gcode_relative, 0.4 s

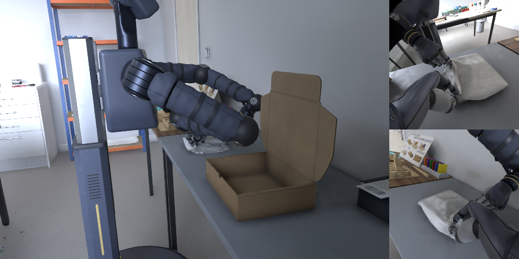R 303 96 39, 1 42 -91, 92 36 18, 0, tips 16 41 123, 17 54 124, 7 45 62, -10 43 56, -22 42 51. L 451 89 40, 0 42 -91, 100 7 4, 0, tips 17 -41 123, 18 -54 124, 7 -45 63, -10 -43 56, -22 -42 51. Base. Camera -38 -1119 433, 27 93 -25, 96 -28 -4

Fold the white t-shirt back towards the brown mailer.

T1 G91 G1 X0.5 Y-4.9 Z-8.0
T2 G91 G1 X0.6 Y-1.9 Z-8.3 A0.2 B0.2 C-0.3 S0.0
